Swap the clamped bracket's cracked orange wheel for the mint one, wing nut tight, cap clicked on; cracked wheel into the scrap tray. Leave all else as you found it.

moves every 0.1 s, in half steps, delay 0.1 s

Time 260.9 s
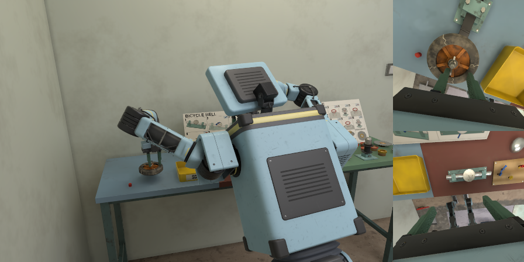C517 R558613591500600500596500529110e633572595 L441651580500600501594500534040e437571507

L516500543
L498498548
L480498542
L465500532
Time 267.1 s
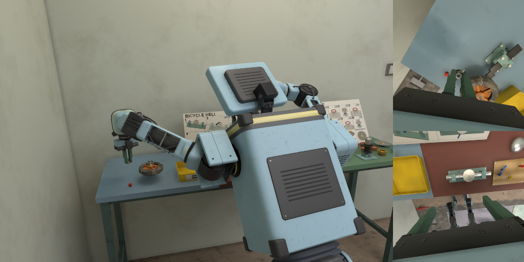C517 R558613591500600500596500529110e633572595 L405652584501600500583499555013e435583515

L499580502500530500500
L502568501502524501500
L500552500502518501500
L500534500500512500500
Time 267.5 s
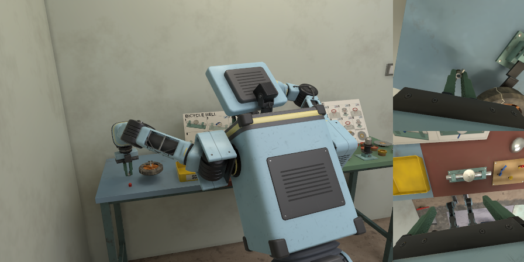C517 R558613591500600500596500529110e633572595 L404667585501600500592499539013e434589517

L500522500
L502512501
hold
L500502500
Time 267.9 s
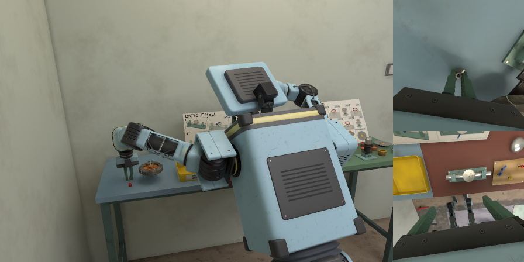C517 R558613591500600500596500529110e633572595 L404672585500600500594500534013e433591518

L500502500500500500500
L500502500500500500518
hold
hold
hold
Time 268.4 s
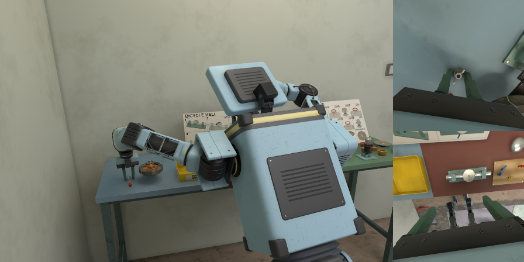C517 R558613591500600500596500529110e633572595 L404672585500600500594500534031e433591518

L500494500
L500472500
L500444500
L500418500500506500500
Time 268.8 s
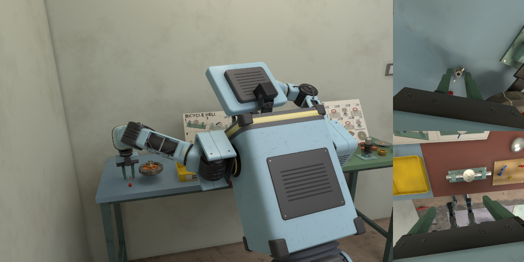C517 R558613591500600500596500529110e633572595 L404668585500600500594500534031e433590518

L504408498500512500500
L525416493500516500500
L550434489500516500500e504454466
L570460484499516502500
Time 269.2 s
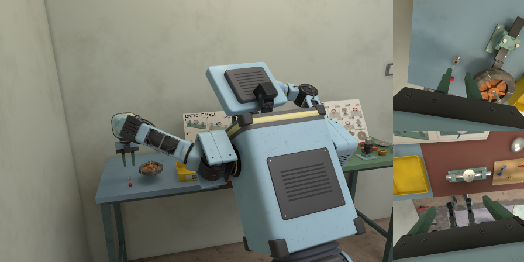C517 R558613591500600500596500529110e633572595 L408650584501600501597499525031e434583513

L576488483500512500500
L555520488498508499500
L526538494
L510540497
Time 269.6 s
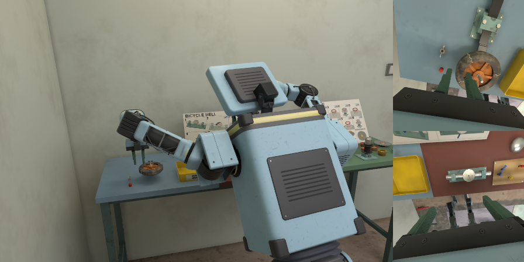C517 R558613591500600500596500529110e633572595 L421651581500600500598500517031e434577507

L503532500
L500518500
L500508500
hold
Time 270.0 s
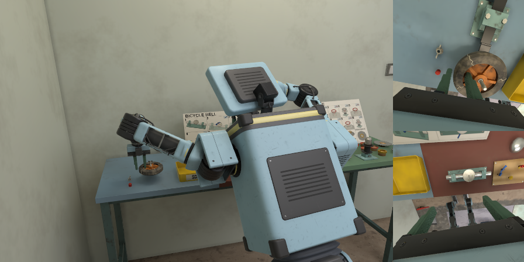C517 R558613591500600500596500529110e633572595 L421655581500600500598500517031e433579508

hold
L500500500500500500481
hold
hold
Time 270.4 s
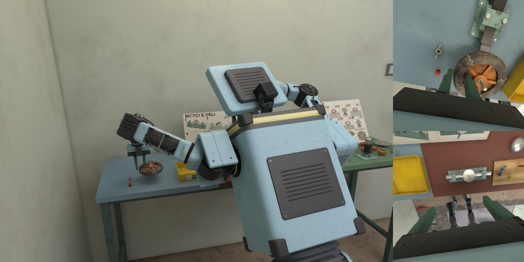C517 R558613591500600500596500529110e633572595 L422655581500600500598500517023e433579508

hold
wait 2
L500484500
L500466500
L500446500
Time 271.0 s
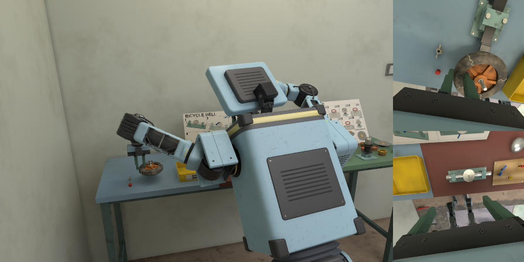C517 R558613591500600500596500529110e633572595 L421655581500600500598500517023e433579507

L500434500
L500430500
L504436501
L521452505
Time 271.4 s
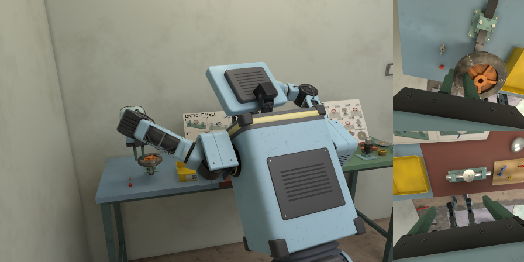C517 R558613591500600500596500529110e633572595 L421642581500600500598500517023e435574506

L541472507500496500500
L568490511500494500500
L589500517501494498500
L597504520501492498500
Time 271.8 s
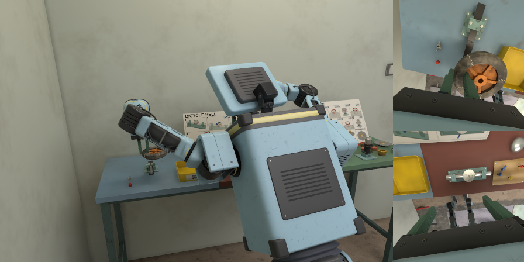C517 R558613591500600500596500529110e633572595 L430635582500600500598500520023e437570506

L597502520500492497500
L598504518498492499500
L596504517500492500500e517494532
L598504518501492498500e507510532
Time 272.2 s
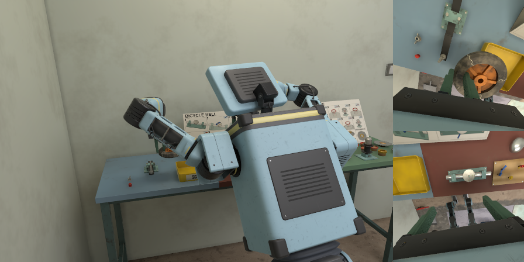C517 R558613591500600500596500529110e633572595 L450636586500600500597500526023e442565511

L596508517500492497500e506518536
L589520517500492497500e504528542
L580536515501492498500e503534544
L553552511e496540534
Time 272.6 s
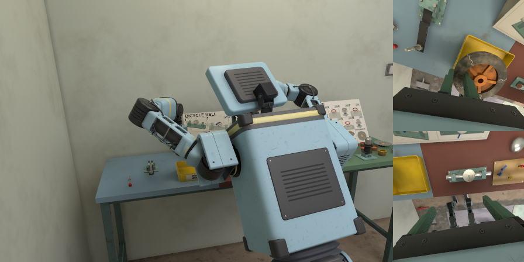C517 R558613591500600500596500529110e633572595 L471638590500600500595500532023e444568519

L531562505e493542527
L510554503
L502540501
L500520500
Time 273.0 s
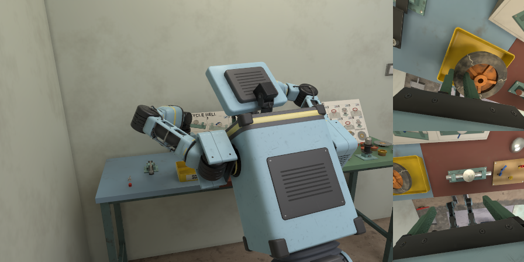C517 R558613591500600500596500529110e633572595 L479651592500600500594500533023e443577526

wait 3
L500500500
hold
hold
L502526501
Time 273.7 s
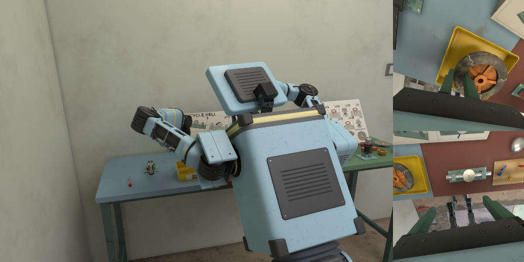C517 R558613591500600500596500529110e633572595 L479653591500600500594499533023e443577526

L503552502500498500500
L504560501e496536517
L503550500e491544513
L500538500500500500500e495532511
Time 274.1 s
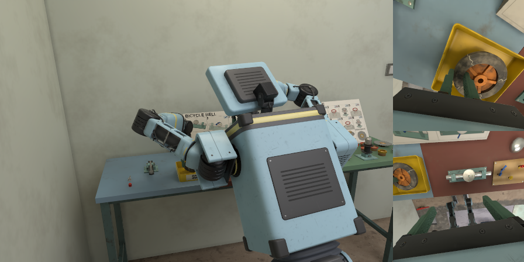C517 R558613591500600500596500528110e633572595 L479661592500600500594500534023e443581529

L500524500e500514507
L502512501e499508502
hold
hold
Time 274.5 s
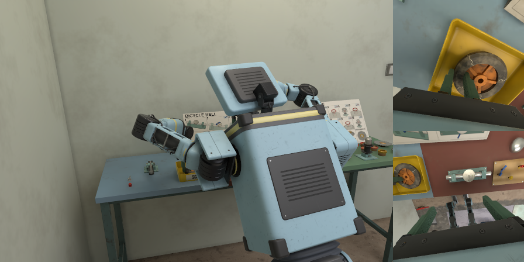C517 R558613591500600500596500528110e633572595 L480667592500600500594500534023e442586530

hold
L500502500500500500510
L500502500500500500508
hold
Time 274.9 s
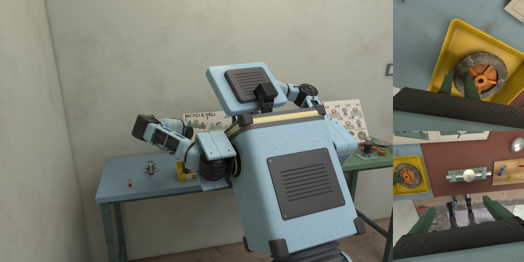C517 R558613591500600500596500529110e633572595 L480667592500600500594500534031e442586530

hold
L498496499
L498468499499498502500
L500436500499494502500
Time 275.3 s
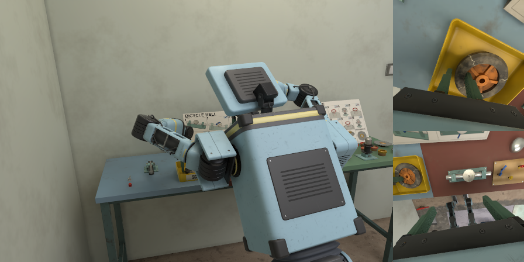C517 R558613591500600500596500529110e633572595 L479666592500600500594500534031e442586530

L498408499500488500500
L492402494500480500500
L475422487500472500500
L458452480498466499500
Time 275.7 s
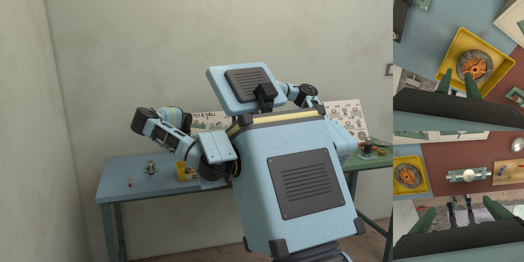C517 R558613591500600500596500529110e633572595 L478647591500600500589500545031e442578526

L445478473498464499500
L438492470500464500500e470510452
L434498468500462500500
L433500470500462500500
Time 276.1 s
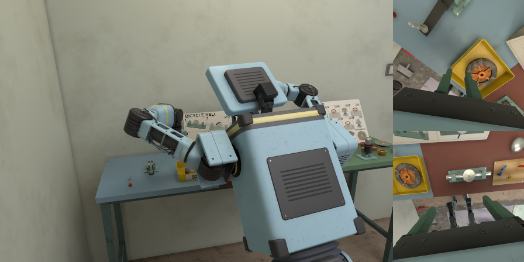C517 R558613591500600500596500529110e633572595 L466643585500600500574500567031e438577516

L433500470499462502500
L434500468499464502500
L439500469500466500500
L444500472500468500500
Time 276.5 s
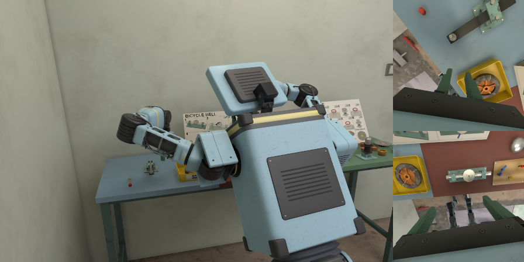C517 R558613591500600500596500529110e633572595 L451643578500600500551500586031e432580504

L458500480500476500500
L470500486499484502500
L485500494499492502500
hold
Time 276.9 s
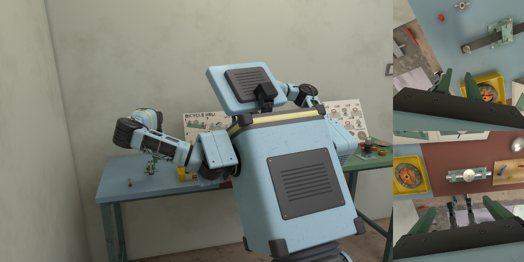C517 R558613591500600500596500529110e633572595 L444643575500600500539500592031e430581499

L500500500500500500500
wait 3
B500497499
B500494499
B501491498
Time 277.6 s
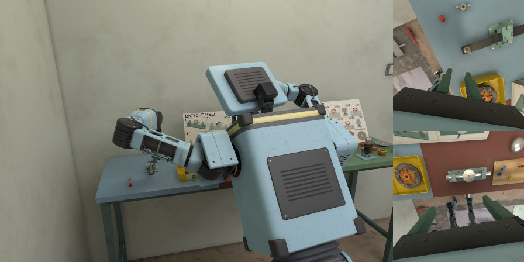C517 R558613591500600500596500528110e634572595 L444643575500600500539500592031e431581500

B501489497
B501487497
B501485496
B501483496
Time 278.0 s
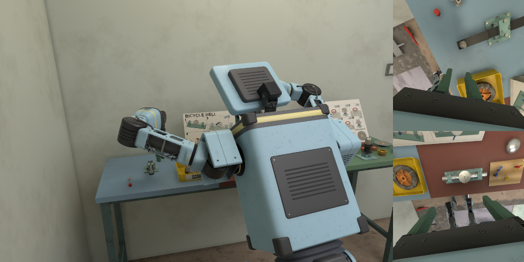C517 R563613593500600500596500528110e638572596 L449643577500600500539500592031e435581502

B501481495
B501478495
B502476494
B502475494
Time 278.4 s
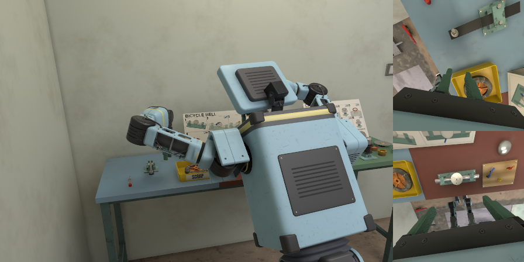C517 R572613595500600500596500526110e648572598 L458643582500600500541500591031e443581507

B502473493
B502471492
B502469492
B502467492
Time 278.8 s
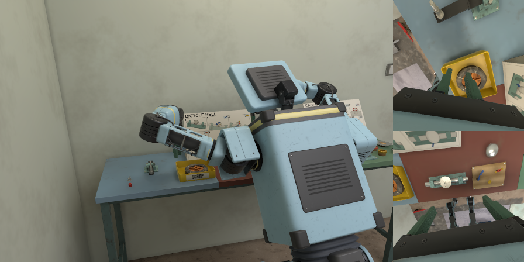C517 R585613600500600500597500524110e661572601 L471643588500600500542500591031e454581514

B502466492
B502465491
B502464491
B502463491
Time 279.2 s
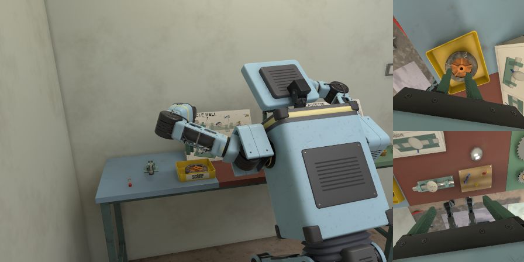C517 R602613604500600500598500522110e677572604 L487643596500600500545500589031e469581522

B502462491
B503461490
B503460490
B502460490
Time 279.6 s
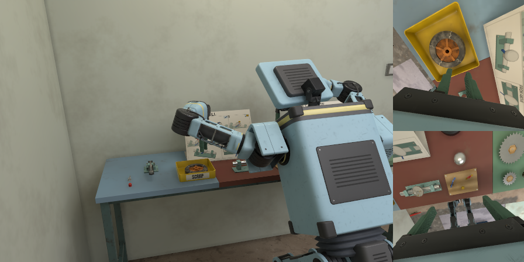C517 R624613610500600500598500519110e701572607 L509643605500600500548500588031e489581533

B502459490
B503459490
B503459490
B502459490
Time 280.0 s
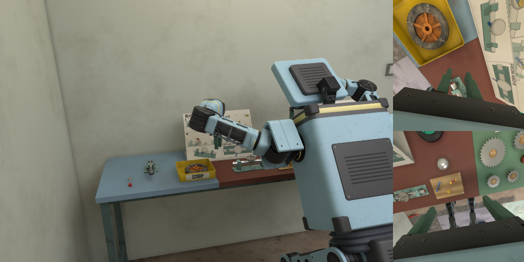C517 R641613613500600500599500516110e716572609 L526643612500600500550500587031e503581539

B502459489
B502460490
B503461490
B503461490
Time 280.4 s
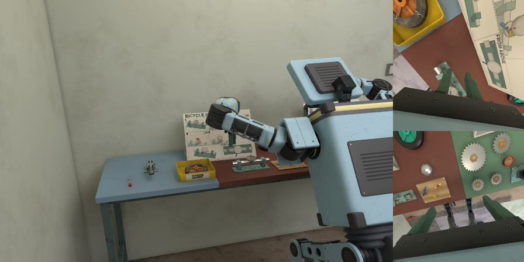C517 R662613617500600500599500513110e737572610 L547643619500600500553500585031e521581547

B503461490
B502462491
B502464491
B502465491
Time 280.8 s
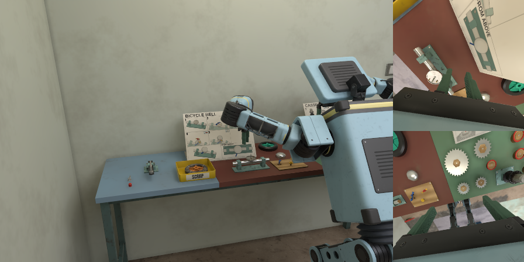C517 R684613621500600500600500510110e760572611 L569643627500600500555501583031e543581556

B502466492
B502467492
B502468492
B502470492
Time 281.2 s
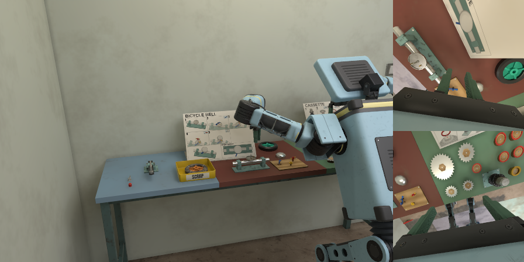C517 R699613623500600500600500508110e773572611 L584643631500600500557500582031e554581560

B502472493
B502474494
B501476494
B501478494
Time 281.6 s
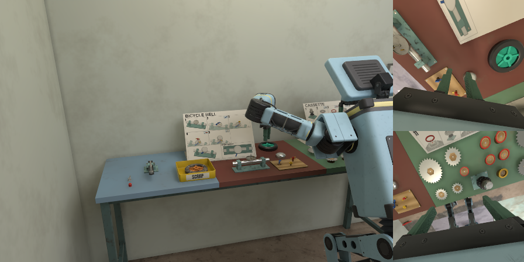C517 R713613625500600500600500506110e787572612 L598643635500600500559500581031e568581565

B501480495
B502482496
B501484496
B501487497
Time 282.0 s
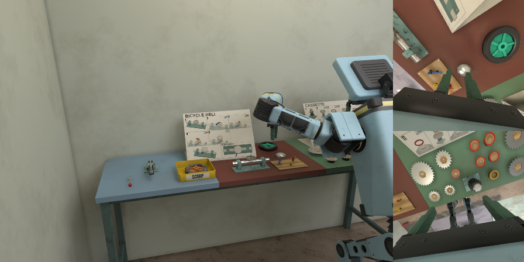C517 R724613626500600500600500504110e799572611 L610643638500600500560500580031e579581569

B501489497
B501491498
B500494498
B500496499
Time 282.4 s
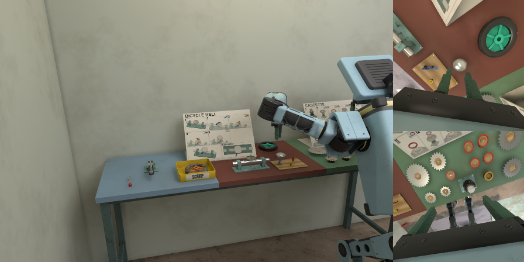C517 R729613626500600500600500503110e803572611 L615643639500600500561500579031e583581570

hold
hold
hold
L495500514500490500500
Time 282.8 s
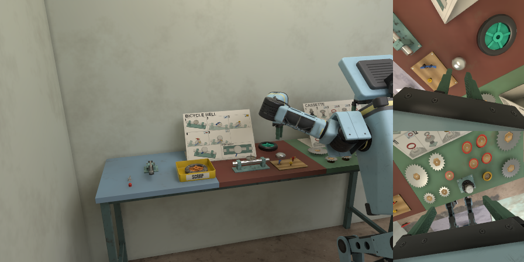C517 R730613626500600500600500503110e804572611 L616643639500600500561500579031e584581570

L492500529500482500500
L490500542500474500500
L487502550500468500500
L486502551500466500500
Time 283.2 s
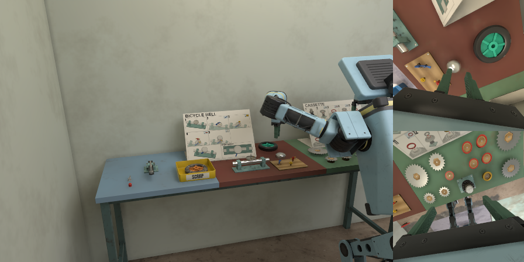C517 R730613626500600500600500503110e804572611 L614643646500600500548500588031e586580574

L486502551500466500500
L488506548501466498500
L489514544501468498500
L489528539500474500500
